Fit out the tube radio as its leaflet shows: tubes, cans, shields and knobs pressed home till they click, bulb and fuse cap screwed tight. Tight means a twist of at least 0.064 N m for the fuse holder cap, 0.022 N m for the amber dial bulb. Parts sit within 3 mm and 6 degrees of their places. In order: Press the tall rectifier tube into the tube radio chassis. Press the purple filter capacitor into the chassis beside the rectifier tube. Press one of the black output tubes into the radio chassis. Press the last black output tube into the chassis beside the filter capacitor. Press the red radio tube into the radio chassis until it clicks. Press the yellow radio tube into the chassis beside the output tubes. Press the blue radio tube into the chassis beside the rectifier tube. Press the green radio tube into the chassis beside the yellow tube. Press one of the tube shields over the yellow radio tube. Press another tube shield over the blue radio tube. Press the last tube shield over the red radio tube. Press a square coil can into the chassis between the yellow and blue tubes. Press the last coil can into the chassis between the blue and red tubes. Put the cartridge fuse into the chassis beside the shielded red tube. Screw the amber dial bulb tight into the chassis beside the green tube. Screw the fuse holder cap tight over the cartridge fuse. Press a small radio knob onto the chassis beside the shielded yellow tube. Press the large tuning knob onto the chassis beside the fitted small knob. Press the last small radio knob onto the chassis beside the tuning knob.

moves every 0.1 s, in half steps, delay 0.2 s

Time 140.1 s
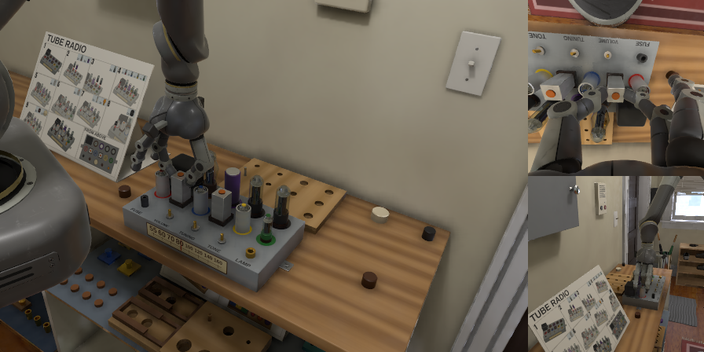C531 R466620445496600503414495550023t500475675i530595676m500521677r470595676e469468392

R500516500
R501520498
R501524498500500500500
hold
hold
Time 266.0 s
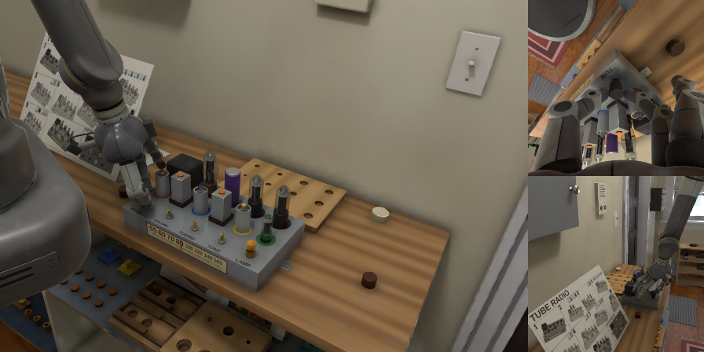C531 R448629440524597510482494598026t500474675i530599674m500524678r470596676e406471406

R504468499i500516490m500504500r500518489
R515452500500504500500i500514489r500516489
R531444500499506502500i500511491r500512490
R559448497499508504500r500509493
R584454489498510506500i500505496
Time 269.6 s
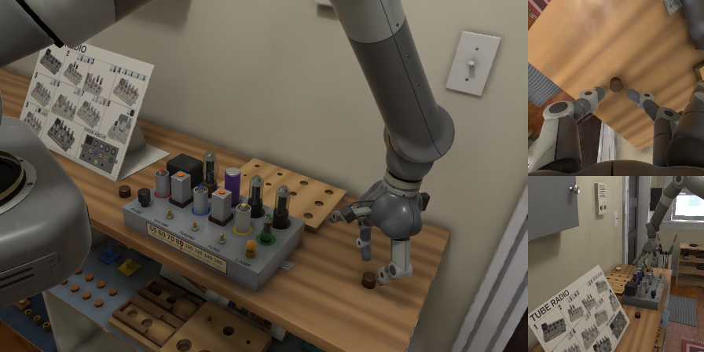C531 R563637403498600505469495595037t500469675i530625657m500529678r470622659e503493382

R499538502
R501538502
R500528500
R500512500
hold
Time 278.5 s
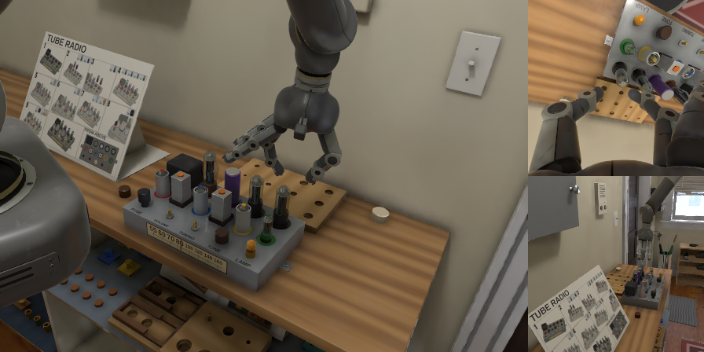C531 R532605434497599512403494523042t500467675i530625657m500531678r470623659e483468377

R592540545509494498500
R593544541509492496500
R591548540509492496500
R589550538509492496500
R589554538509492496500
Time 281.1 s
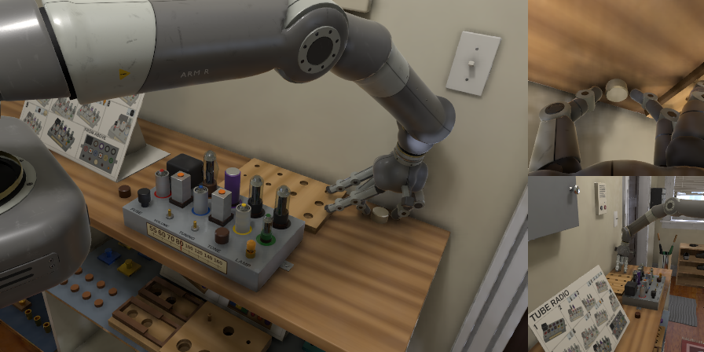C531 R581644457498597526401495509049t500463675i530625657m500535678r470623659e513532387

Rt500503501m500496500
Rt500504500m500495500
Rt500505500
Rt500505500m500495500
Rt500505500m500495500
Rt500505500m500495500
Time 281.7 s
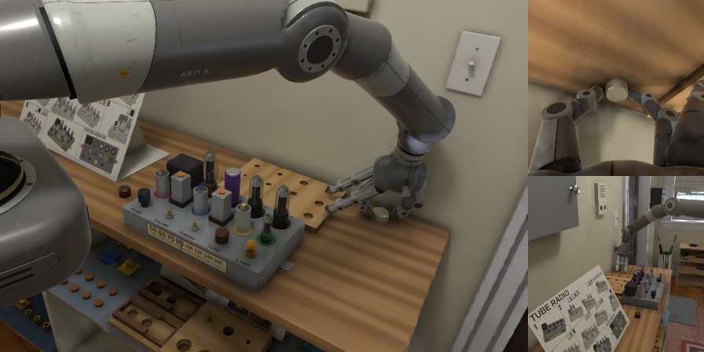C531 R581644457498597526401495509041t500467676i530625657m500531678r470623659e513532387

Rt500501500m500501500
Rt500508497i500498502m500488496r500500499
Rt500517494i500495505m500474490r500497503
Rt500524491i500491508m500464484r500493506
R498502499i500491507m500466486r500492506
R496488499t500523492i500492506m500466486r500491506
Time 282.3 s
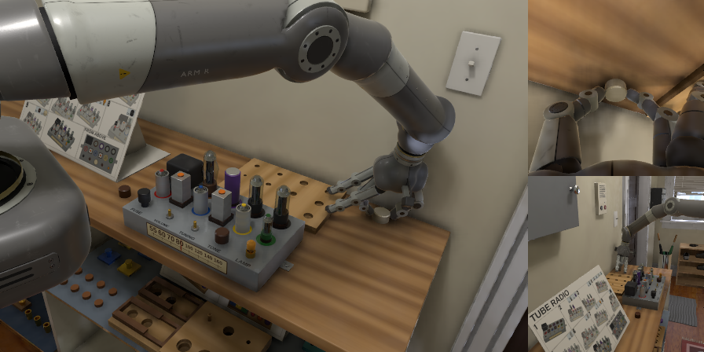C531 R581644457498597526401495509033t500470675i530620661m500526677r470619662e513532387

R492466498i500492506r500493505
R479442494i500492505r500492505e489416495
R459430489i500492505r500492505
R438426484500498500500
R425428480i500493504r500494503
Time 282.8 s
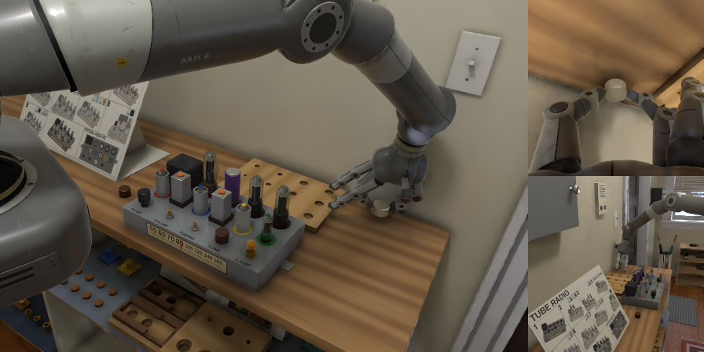C531 R577635456498596526401495509033t500470675i530609669m500526677r470608670e511516386

R419430479i500493504r500495502
R415434476497502503500
R414436473i500496502r500495502
R412440473r500495502
R409448470
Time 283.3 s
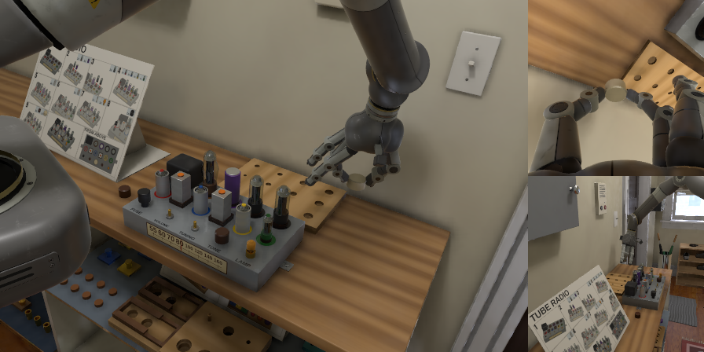C531 R553614450498596526401495510033t500470675i530599675m500526677r470599674e500485379

R405454467i500498501e436420475
R404464463498496501500
R401476460
R401488458499496502500
R400494457499494502500
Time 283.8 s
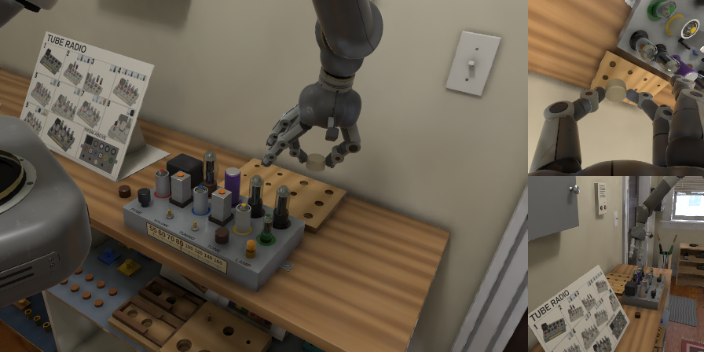C531 R530602441498597526400496509033t500470675i530597676m500526677r470595676e484465371

R400504457499494502500
R400512457499494502500
R401522458499494502500
R403530458499494502500
R404542463499494502500
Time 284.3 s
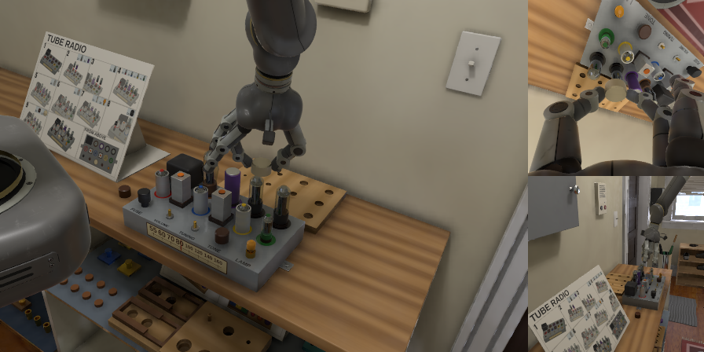C531 R502603429497597526400496504033t500470675i530597676m500526677r470595676e473456364

R411552471499494502500
R430566484
R452574494499498502500
R475564500500498500500
R491546502
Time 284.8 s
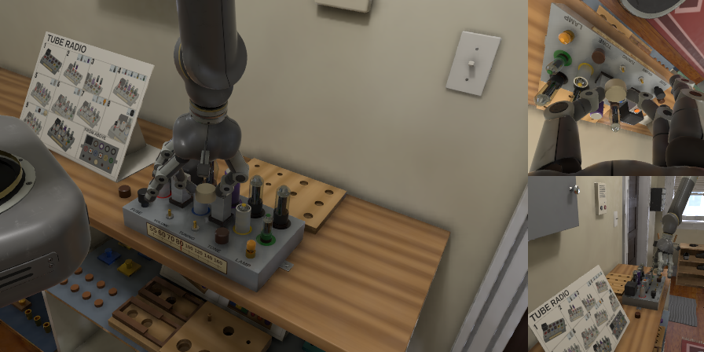C531 R478619421495597525400495499033t500470675i530597676m500526677r470595676e478461370

R496524499
hold
R500502500
hold
R502504501
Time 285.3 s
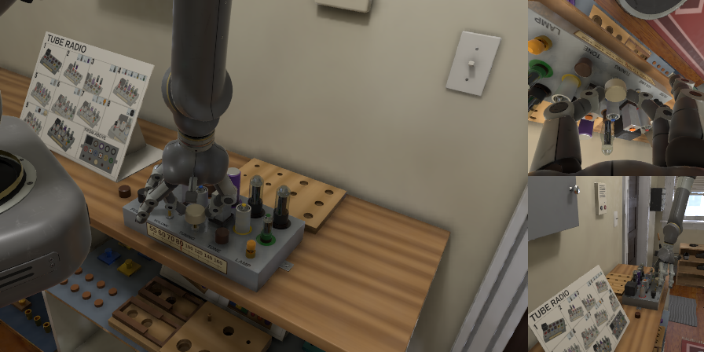C531 R476625421495597526400495499033t500470675i530597676m500526677r470595676e482465374

hold
R500502500
hold
hold
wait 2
R498502499
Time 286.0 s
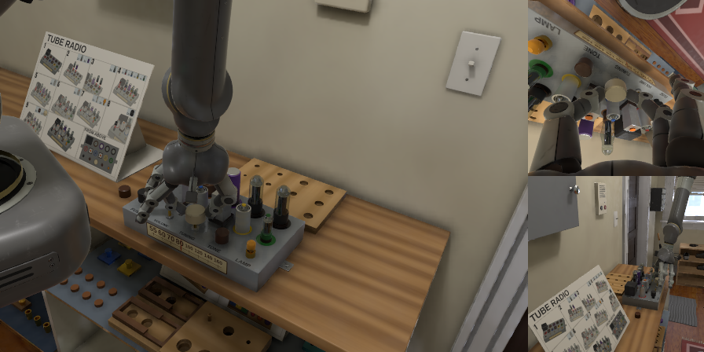C531 R476625421495597526400495499033t500470675i530597676m500526677r470595676e482465374

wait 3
R499508504
R497512505
R497512503
R500508500
R501508498
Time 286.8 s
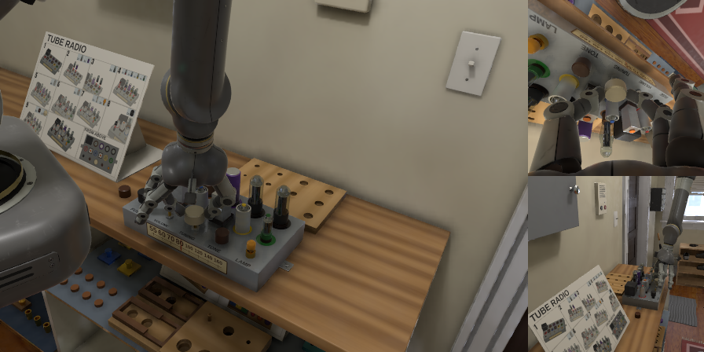C531 R476626422495597526400495499033t500470675i530597676m500526677r470595676e483467376

R500510500
R500512500
R500514500
R500516500
R500516500
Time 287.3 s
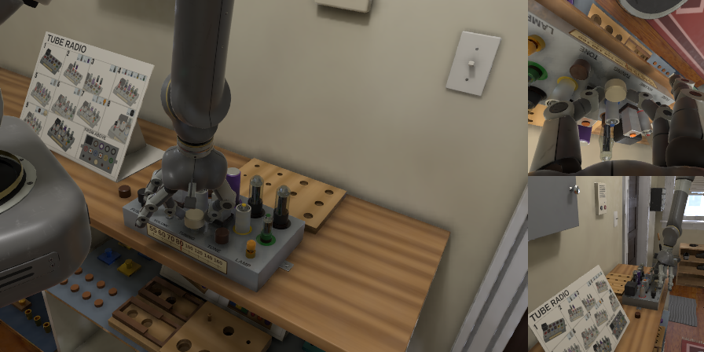C531 R476629422495597526400495499033t500470675i530597676m500526677r470595676e484469378

R500512500
hold
hold
R498510499
R498518501
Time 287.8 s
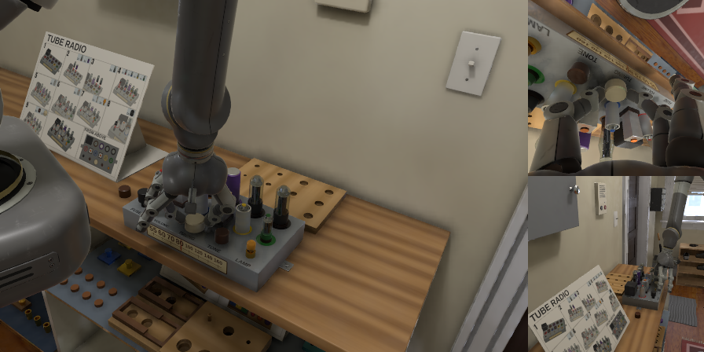C531 R476631422495597526400495499033t500470675i530597676m500526677r470595676e486470379

R498520501e514512495
R498524501e516514496
Re508510502
hold
R496514499
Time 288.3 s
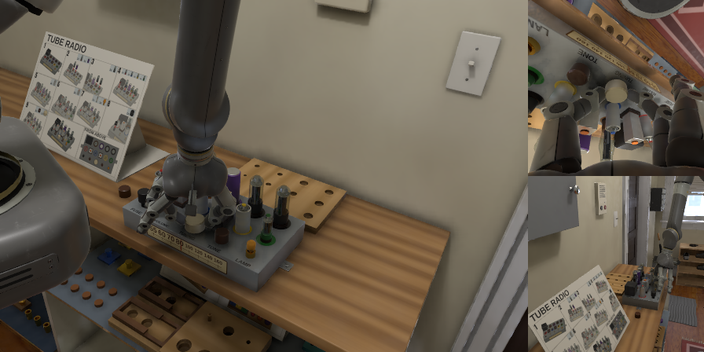C531 R476632422496596526400496499032t500472674i530597676m500527677r470595676e487472378

R496504499
R497500497
R499496498
R499496498
hold
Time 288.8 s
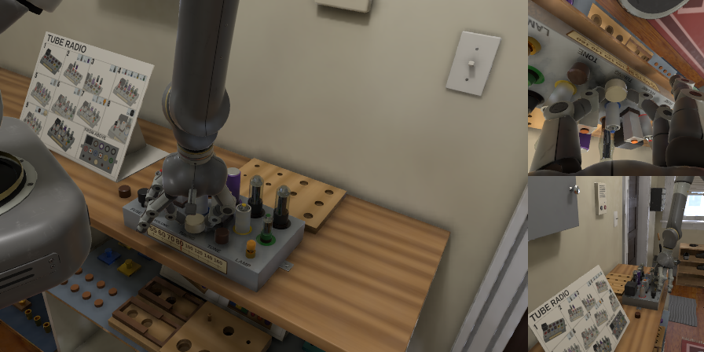C531 R476631422495597526400495499033t500470675i530597676m500526677r470595676e487471378

R499496498
hold
R498498499t500518494m500474490
R500500500t500506498m500491497
R500502500t500499500m500501500
Rt500498500m500502500
Rt500497500m500503500
hold
R500500500
R500486500i500503498m500502500r500504498
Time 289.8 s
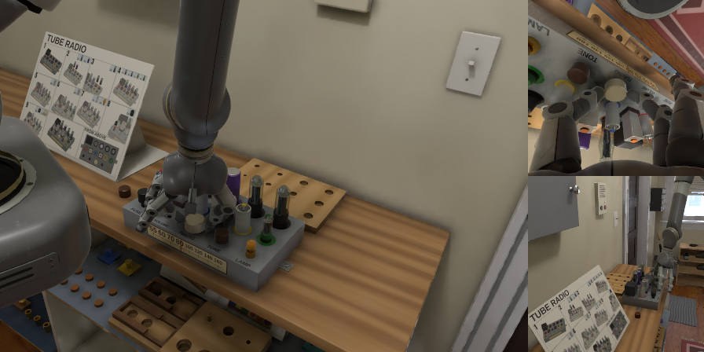C531 R476631422495597526400495499039t500467675i530597676m500529678r470595676e487471378

R498470499500498500500i500515491r500515492
R491454502500492500500i500517490m500502500r500517491
R481444508498488501500i500516490r500520487
R465442522492484500500i500515489r500517488
R448446534490482499500i500511491e400450511
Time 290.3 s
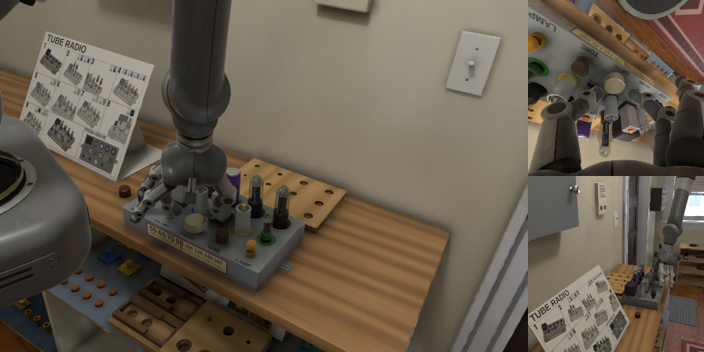C531 R474621423493597525400495494043t500466675i530612667m500532678r470611667e478462374

R434458547488486499500t500499500i500508493r500508494e411466516
R429472552488494499500t500499501i500504496e423480525
R423486557488502499500e436492533
R420496562490506499500e447502538
R421508564490508499500e450512549
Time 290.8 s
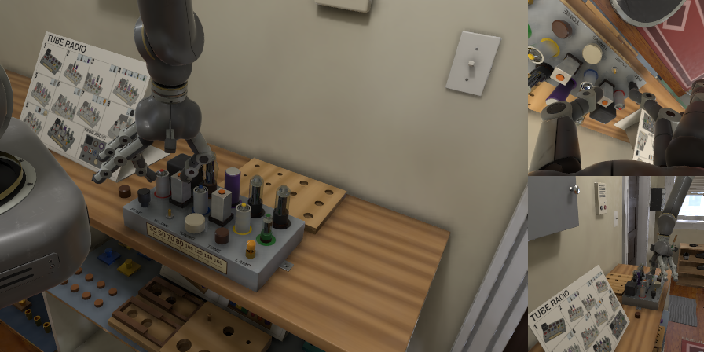C531 R456610435492599514401494486044t500465676i530624657m500532678r470625657e456455381

R427520566492508500500i500501500
R432534569492508500500
R441546569492508500500
R449556567492508498500
R459564564492508498500
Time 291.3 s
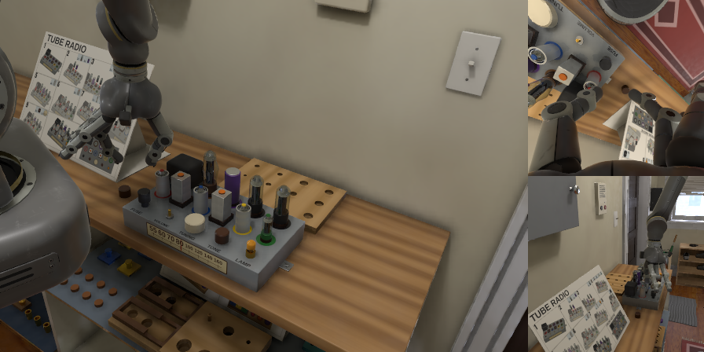C531 R436616454494600505400494494044t500465676i530625657m500532678r470625657e444464400

R470568552494506500500
R482568539498506501500
R493556521500504500500
R496540507
R499522502
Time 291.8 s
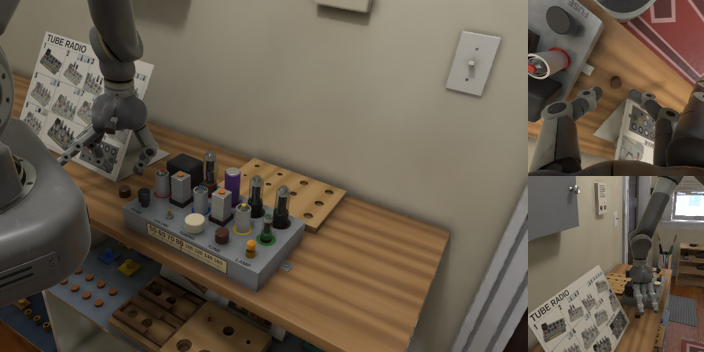C531 R429634466495600499400495500044t500465676i530625657m500532678r470625657e438481417

hold
R502504499
hold
hold
hold
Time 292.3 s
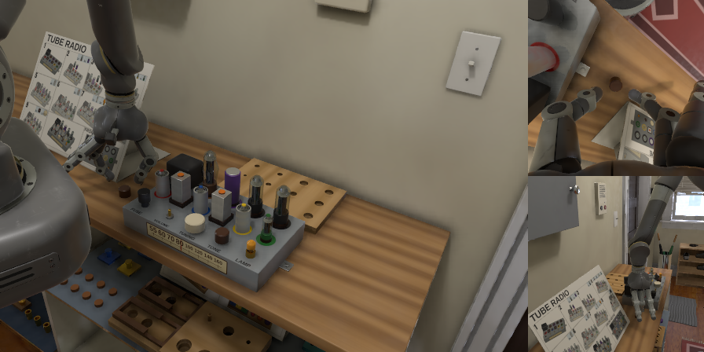C531 R429636466495600500400495500044t500465676i530625657m500532678r470625657e439483418

R498518499t500503499m500498500
R499534498t500510498i500497502m500487497r500498502
R501540498t500504499i500499500m500495499r500499500
R499534502t500512497i500496503m500484496r500497502
R500522500t500498501i500502498m500505502r500502498
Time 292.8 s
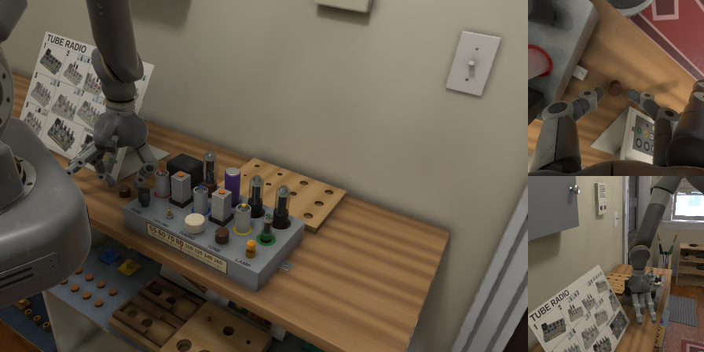C531 R429642466495600500400495500031t500471675i530622659m500525676r470623658e439487421

hold
Rt500494502i500503498m500509503r500505496
Rr500505496
Rt500504500m500496500r500503497
hold
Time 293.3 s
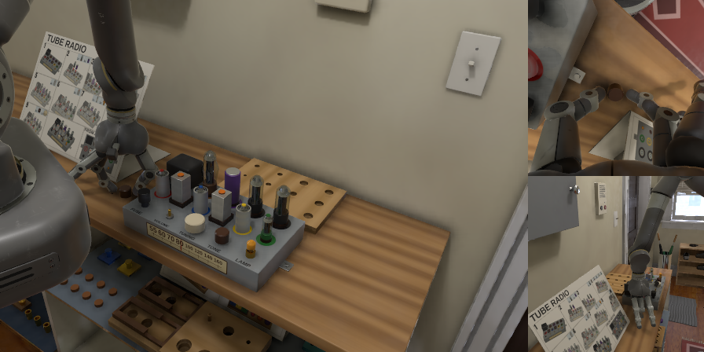C531 R429645466495600500400495500037t500469676i530625656m500530678r470623659e439489422

Rt500505500m500494500
Rt500505500m500495500
Rt500505500m500495500
Rt500505500m500495500
Rt500504499i500499501m500493498r500503497
Rt500512495i500496503m500479491r500499500
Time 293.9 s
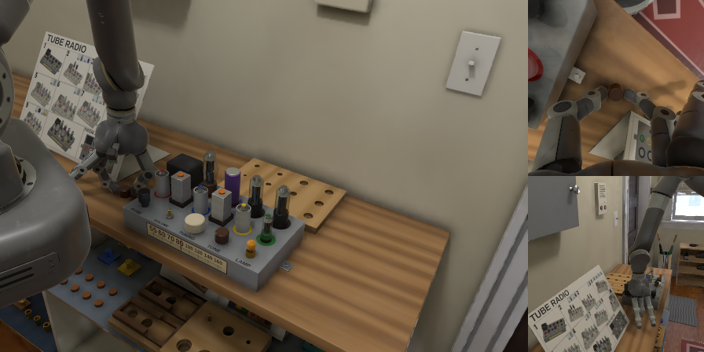C531 R429645466495600500400495500025t500475676i530625657m500523679r470621660e439489422

Rt500520491i500492506m500467484r500496503
Rt500523490i500492507m500465483r500494505
R500500500t500523490i500492506m500465483r500494504
R501486498i500492506r500496503e493480488
R499468496t500522491i500491506r500496503
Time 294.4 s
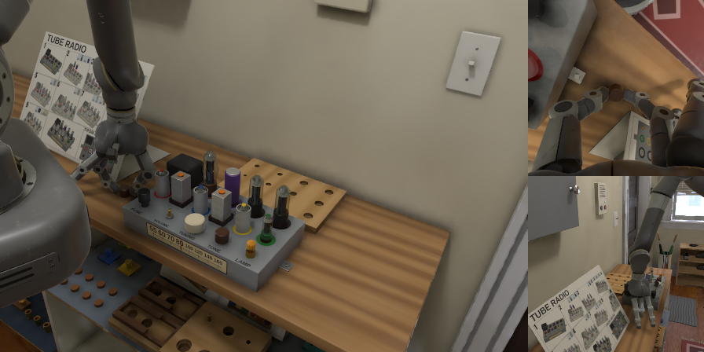C531 R429644466495600500400495500021t500477675i530615665m500521677r470612668e439489422

R496448483500502500500i500497502r500494504
R496436468500504500500r500497502
R508430453500506500500
R524428440500508500500i500504498r500499500
R540436434498508501500
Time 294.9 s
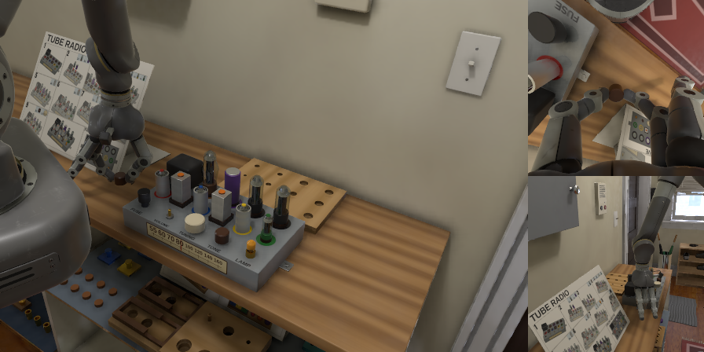C531 R430627458495600501400495504021t500477675i530605672m500521677r470607671e438475412

R551446433498506501500
R561460433498506499500i500501499r500495502
R571474434498506499500i500498501r500494503
R580494438i500497502r500494503e536476456
R582512445498504501500i500496502r500494503
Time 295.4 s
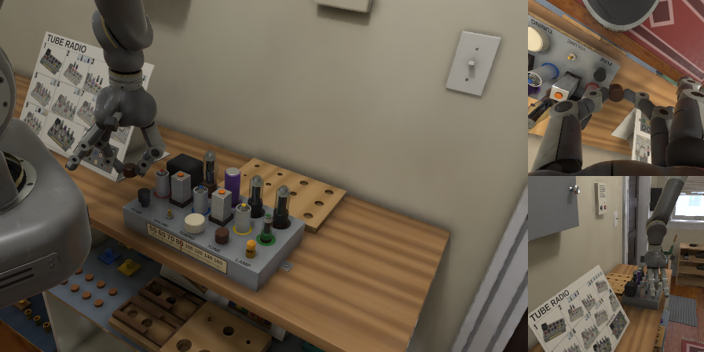C531 R444615441495600502401495509021t500477675i530607671m500521677r470602673e446460394

R575528459
R563538473r500495502
R539538485i500497501
R516534494i500496502
R502522499
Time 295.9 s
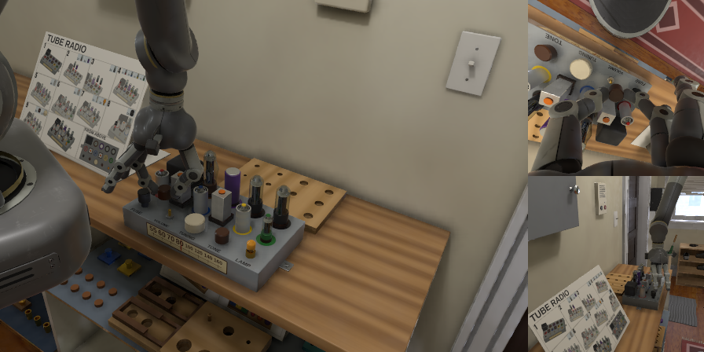C531 R462622431494600501401494511021t500477675i530602673m500521677r470595676e458463393

R500510500i500495502
hold
hold
Ri500498501
hold
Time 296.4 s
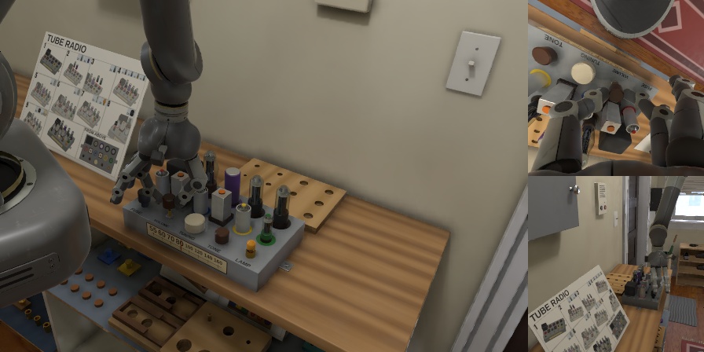C531 R462625431494600500401494511021t500477675i530595676m500521677r470594676e459465395

hold
R501508498
R499512498
R498512499
R500508500
R500508500
R500510500
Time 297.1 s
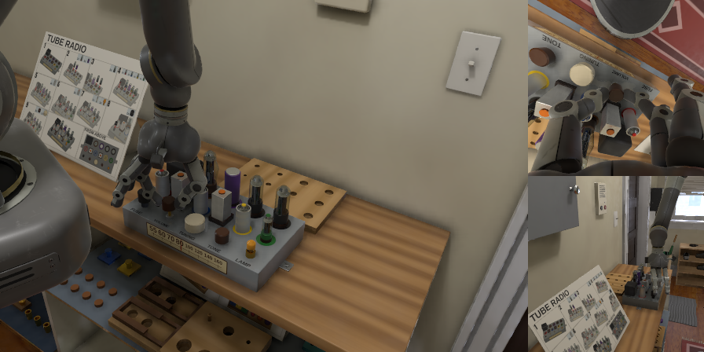C531 R462627431494600500401494511021t500477675i530594677m500521677r470594676e460467397

R500512500
R500514500
R500516500
R500516500
hold
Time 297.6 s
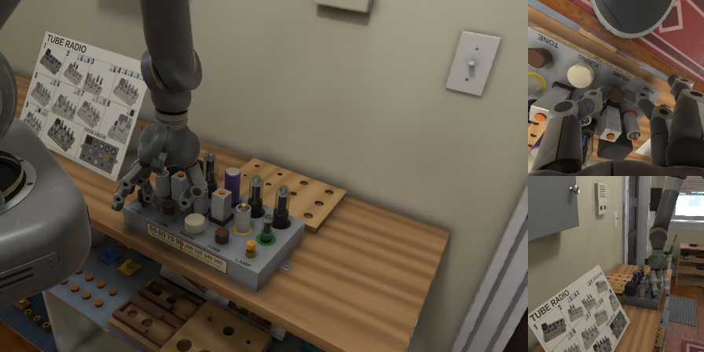C531 R462629431494600500401494511021t500477675i530594677m500521677r470594676e460469399

hold
R501502498
hold
R500504500
hold
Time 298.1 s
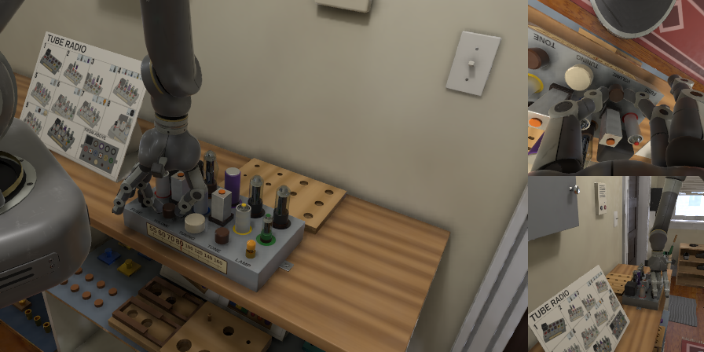C531 R462631431494600501401494511021t500477675i530594677m500521677r470594676e461470400

R500506500
R500512500
R500518500
R500522500
R500522500
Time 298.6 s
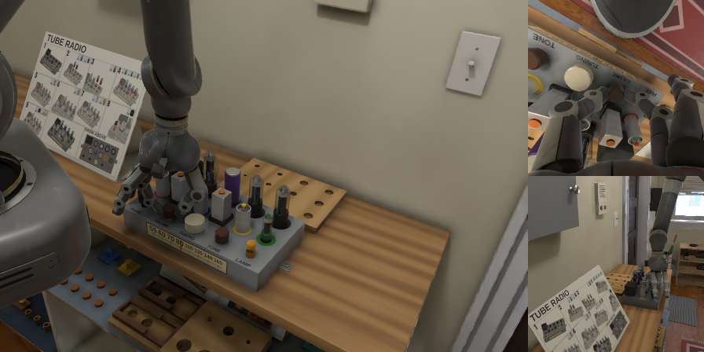C531 R462631431494600501401494511020t500477675i530594677m500521677r470594676e461470400

R499520498500500500500
R498516499
R498508499
R498502499
R498496499
